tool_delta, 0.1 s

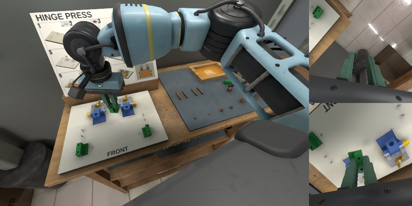R -149 309 270, 0 100 0, -100 0 5, 13. L -397 179 33, 0 100 0, -63 0 -78, 25. Base. Head -26 48. Camera 423, 0 74 67, 100 0 0

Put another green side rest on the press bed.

R529546504500500483487 L500500501 B500500500 E501500
